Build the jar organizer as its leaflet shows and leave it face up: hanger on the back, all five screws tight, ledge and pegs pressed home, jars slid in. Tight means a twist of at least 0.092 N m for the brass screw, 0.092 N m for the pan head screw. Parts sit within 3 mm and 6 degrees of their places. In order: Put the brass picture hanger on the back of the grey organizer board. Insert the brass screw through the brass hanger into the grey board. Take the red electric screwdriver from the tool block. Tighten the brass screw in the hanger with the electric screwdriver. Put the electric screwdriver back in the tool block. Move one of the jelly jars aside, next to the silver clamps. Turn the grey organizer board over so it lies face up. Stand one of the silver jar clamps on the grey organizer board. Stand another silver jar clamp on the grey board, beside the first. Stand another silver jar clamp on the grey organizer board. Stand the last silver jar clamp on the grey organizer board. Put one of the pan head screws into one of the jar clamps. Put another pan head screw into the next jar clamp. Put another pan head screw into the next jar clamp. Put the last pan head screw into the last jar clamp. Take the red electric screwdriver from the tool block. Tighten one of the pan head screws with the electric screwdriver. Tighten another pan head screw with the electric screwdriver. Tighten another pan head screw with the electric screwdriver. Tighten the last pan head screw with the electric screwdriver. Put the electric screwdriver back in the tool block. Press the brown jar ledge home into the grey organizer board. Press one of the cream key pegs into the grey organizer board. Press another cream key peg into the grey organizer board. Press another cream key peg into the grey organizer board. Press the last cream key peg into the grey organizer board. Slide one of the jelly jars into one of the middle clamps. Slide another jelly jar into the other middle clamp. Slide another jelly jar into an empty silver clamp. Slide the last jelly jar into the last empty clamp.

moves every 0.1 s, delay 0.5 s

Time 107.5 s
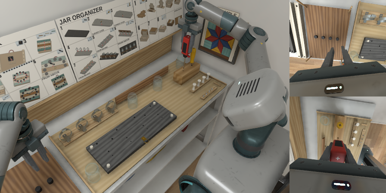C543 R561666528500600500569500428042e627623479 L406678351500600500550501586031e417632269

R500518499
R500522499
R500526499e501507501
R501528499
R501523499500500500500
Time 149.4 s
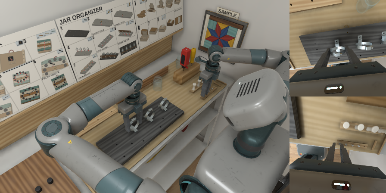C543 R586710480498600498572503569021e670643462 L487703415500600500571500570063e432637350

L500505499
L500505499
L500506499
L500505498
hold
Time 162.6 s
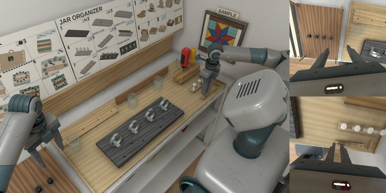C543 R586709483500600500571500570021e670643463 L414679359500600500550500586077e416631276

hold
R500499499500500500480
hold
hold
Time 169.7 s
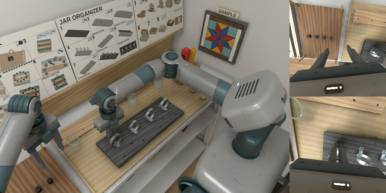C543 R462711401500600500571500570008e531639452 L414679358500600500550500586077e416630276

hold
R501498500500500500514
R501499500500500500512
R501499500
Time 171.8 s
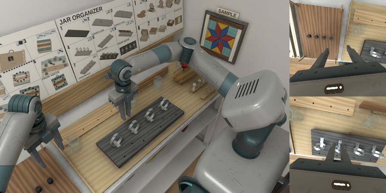C543 R479689421500600499571500570020e549628465 L414679359500600500550500586077e416630276

R551494537500500499500
R553498535
R554503533
R555507531e559509507
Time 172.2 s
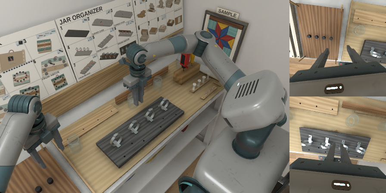C543 R495682437500600499571501571020e567625474 L414679358500600500550500586077e416631275

R556511528
R556514526
R556516524
R556517524501500500500
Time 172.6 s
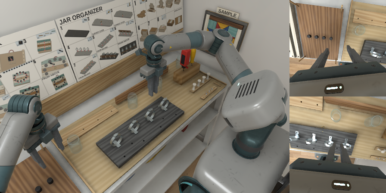C543 R513680450501600498571501571020e588626480 L414679359500600500550500586077e416631275

R556517524
R557517523e560512487
R556517523
R556517523
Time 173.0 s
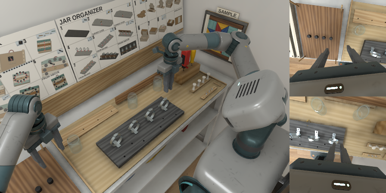C543 R532685461501600498571500571020e611630482 L414679359500600500550500586077e416631275

R555517523
R556517524501501500500
R556517524
R556517523
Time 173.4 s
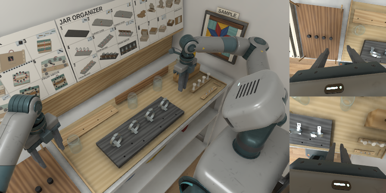C543 R553691470500600499571500571020e633636480 L414679359500600500550500586077e416631276

R554517522
R544518518
R529520512
R514516505
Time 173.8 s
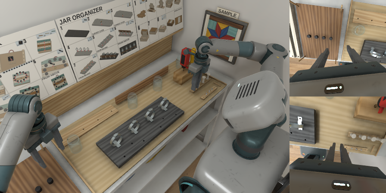C543 R572698479500600499571501570020e654640472 L414679359500600500550500586077e416631276

R504509501
hold
R500499499
hold
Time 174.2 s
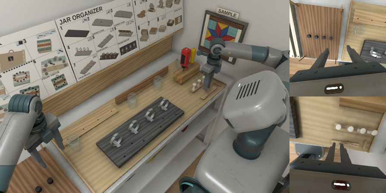C543 R590705487500600499571501570020e670644462 L414679359500600500550500586077e416631276

hold
hold
hold
R499499498
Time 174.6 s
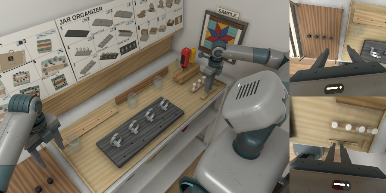C543 R592708488500600500571500570020e673644461 L414679359500600500550500586077e416631276

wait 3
R500508499
R500516498
R501520498
R501518499
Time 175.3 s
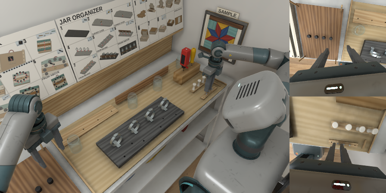C543 R592708488500600500571500570020e672644461 L414679359500600500550500586077e416631276

R501511499
hold
hold
hold
R500498499500500501480
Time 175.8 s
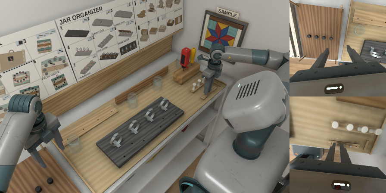C543 R592713488500600500571500570020e672645461 L414679359500600500550500586077e416631276

hold
hold
hold
hold
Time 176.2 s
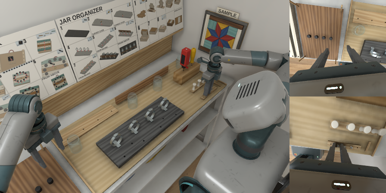C543 R592716488500600500571500570020e673645461 L414679359500600500550500586077e416631276

hold
R500493499e498496502
R500486499
R499475499
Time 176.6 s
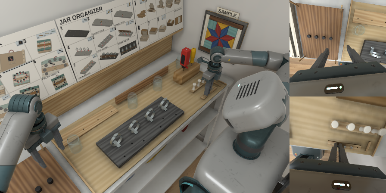C543 R592716488499600500571501570008e673645460 L414679359500600500550500586077e416631276

R495469497
R481466490499500498500
R465466483
R454468477498499497500e456490529
R450469475498499498500e450488530
R449470474498500498500e448484528
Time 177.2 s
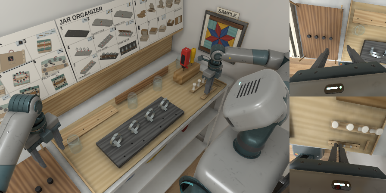C543 R592712488499600500571501570008e673644460 L414679359500600500550500586077e416630276

R448472474498500498500
R447475474498500498500
R446478474498500499500
R445482474498500499500
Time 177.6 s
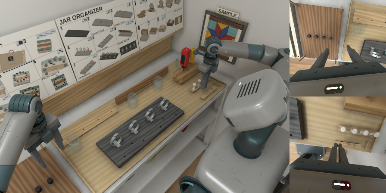C543 R582700483501600499571500570008e664642467 L414679359500600500550500586077e416631276

R444485475
R442489475499500500500e436489511
R442493475e437489507
R442497475e438492504
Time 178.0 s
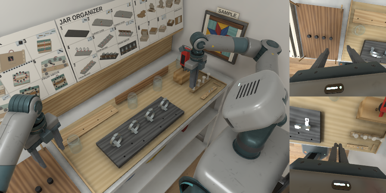C543 R563690474504600497571499570008e644636476 L414679359500600500550500586077e416631276

R442500474e439494501
R444504471
R446507468501500502500
R448511465
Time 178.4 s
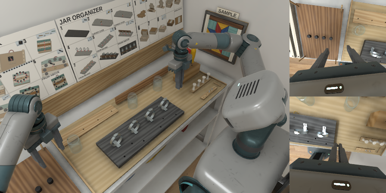C543 R545684466506600495571499570008e621632482 L414679359500600500550500586077e416631276

R450513463502500503500
R454516461502500503500e445504487
R456518459502500503500e448503485
R458520458502500503500
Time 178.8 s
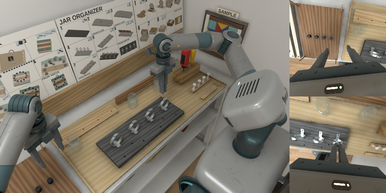C543 R521684455506600495571499570008e598629482 L414679359500600500550500586077e416630276

R459521458502500503500
R462523460502500503500
R468524465
R479525477
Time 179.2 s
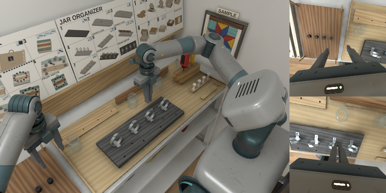C543 R502689442504600497571499570008e577630478 L414679359500600500550500586077e416630275

R490523489500500502500
R498516497
hold
hold
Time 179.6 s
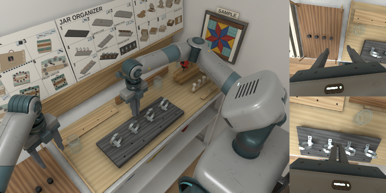C543 R487697426502600500571499570008e559632471 L414679358500600500550500586077e416631276

hold
hold
hold
R502500500
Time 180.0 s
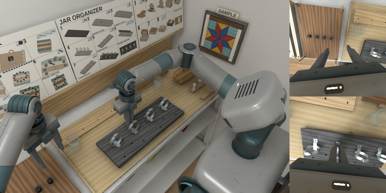C543 R481705420500600500571500570008e552637468 L414679358500600500550500586077e416631276

R503500501
hold
hold
hold
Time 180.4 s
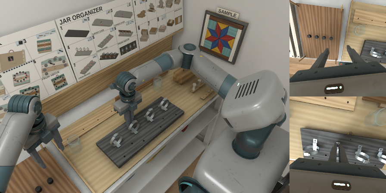C543 R481706420500600500571500570008e552637468 L414679358500600500550500586077e416631275

hold
R501501500
R502503500
R502506499
R502506499
R501506500
R501505500
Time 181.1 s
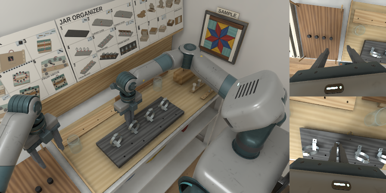C543 R482706421500600500571500570008e552638468 L414679358500600500550500586077e416631276

R501506500
R501499500
hold
hold
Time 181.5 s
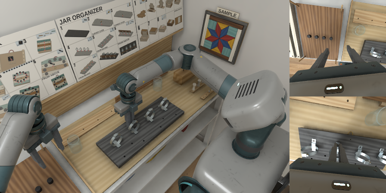C543 R482708420500600500571500570008e552639468 L414679358500600500550500586077e416631276

hold
hold
hold
hold
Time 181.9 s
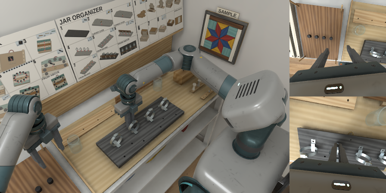C543 R482709420500600500571500570008e552640468 L414679358500600500550500586077e416631276

R502498499
R502495499
R502494499
hold
R501499500
R501502500
R501505500
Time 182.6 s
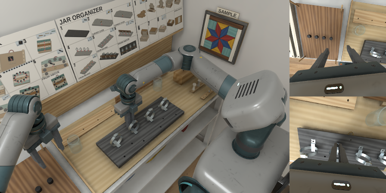C543 R482709420500600500571500570008e552639468 L414679358500600500550500586077e416631276

R501506500
R501506500
R502506500
R502505500
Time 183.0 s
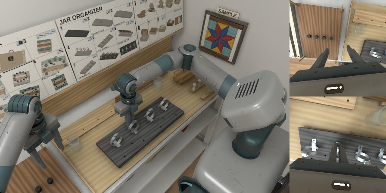C543 R482708420500600500571500570008e552639468 L414679358500600500550500586077e416631276

hold
hold
R501500500500500500514
R501500500500500500512
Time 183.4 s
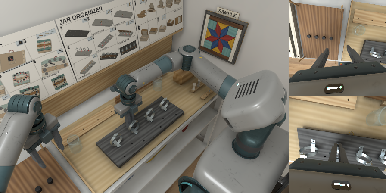C543 R482710420500600500571500570008e552640468 L414679358500600500550500586077e416631276

hold
hold
R501497499
R501487499
